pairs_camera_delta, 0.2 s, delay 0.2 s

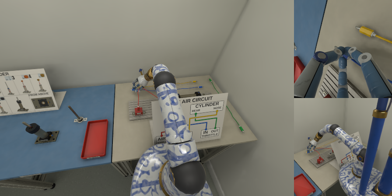R -102 -84 956, -68 42 60, 73 48 49, 5, tips 0 -3 147, 3 7 149, -18 10 145. Base. Head -8 50. Camera 736, 0 -64 -76

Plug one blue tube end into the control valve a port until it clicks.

position x=+41 y=-12 z=-19 rotation rx=-0.4 ry=-0.1 rz=-0.6 grip=+18 thumb thumb_x=+0 thumb_y=-17 thumb_z=+0 index index_x=+16 index_y=+6 index_z=-2 middle middle_x=-3 middle_y=+2 middle_z=+2 | base forward=+0 left=+0 turn_left=+0.0 | head pan=+0.0 tilt=-0.1
